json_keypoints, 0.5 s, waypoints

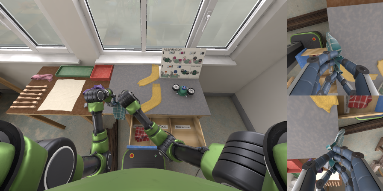R 465 154 918, 6 29 -96, -100 3 -5, 0, tips 0 -8 144, 12 3 146, -12 3 147. L 469 225 918, 3 -11 -99, 98 -20 5, 0, tips 0 10 144, 12 -2 146, -12 -2 146. Base. Head 0 57. Camera 102 1 1601, 54 0 -84, 0 -100 0
{"right": {"points": [457.4, 119.8, 1033.0, 474.6, 153.9, 918.8, 454.6, 154.5, 917.8], "thumb": [0.0, -8.4, 144.5], "index": [11.5, 3.4, 145.8], "middle": [-11.5, 3.4, 146.7]}, "left": {"points": [466.1, 238.7, 1036.8, 479.0, 223.0, 918.1, 459.4, 226.9, 917.1], "thumb": [0.0, 10.0, 144.3], "index": [11.5, -2.3, 145.7], "middle": [-11.5, -1.9, 145.7]}, "base": [0.0, 0.0, 0.000], "head": [0.002, 0.999]}

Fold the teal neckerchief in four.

{"right": {"points": [507.8, 121.2, 1013.4, 524.6, 153.9, 898.8, 504.6, 154.6, 897.8], "thumb": [0.0, 2.8, 139.4], "index": [11.5, -4.2, 142.3], "middle": [-11.5, -6.0, 142.0]}, "left": {"points": [516.7, 242.0, 1016.4, 529.0, 222.9, 898.1, 509.5, 227.1, 897.1], "thumb": [0.0, -14.0, 130.5], "index": [11.5, 15.9, 135.4], "middle": [-11.5, 16.2, 135.0]}, "base": [-0.3, -0.2, 0.000]}
